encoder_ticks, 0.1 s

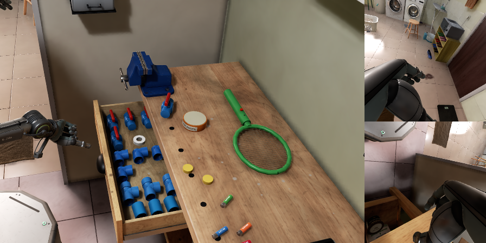R joints -38 0 110 14 -31 -112, 280 -359 44, 56 -64 -53, 39 77 -51, 36, tips 18 19 148, 18 93 149, 7 51 88, -11 48 78, -25 47 70. L joints 11 23 110 17 -69 84, 670 336 305, 49 -58 -65, -61 -76 22, 114, tips 18 13 147, 25 -124 148, 5 -124 149, -15 -125 145, -33 -123 122. Torso joints 910. Camera -573 -1119 1058, 72 30 -62, 44 -90 7
1611,2044,3302,2204,1692,769,36,18,19,148,18,93,149,7,51,88,-11,48,78,-25,47,70,2169,2311,3299,2243,1258,3005,114,18,13,147,25,-124,148,5,-124,149,-15,-125,145,-33,-123,122,910

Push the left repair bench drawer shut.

1646,2064,3226,2173,1750,765,36,18,19,148,18,93,149,7,52,88,-12,48,78,-25,47,70,2169,2310,3299,2243,1258,3005,114,18,13,147,25,-124,148,5,-124,149,-15,-125,145,-33,-123,122,910
